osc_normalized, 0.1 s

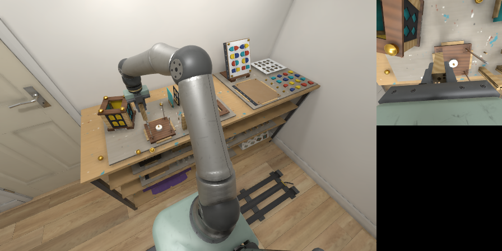R 606 95 165, 0 0 -100, 0 -100 0, 23. Base. Camera 2 116 674, 58 -29 -76, -44 -90 0

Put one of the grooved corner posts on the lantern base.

[0.001, 0.001, -0.089, 0.000, 0.000, 0.000, 0.76, 0.000, 0.000, 0.000]
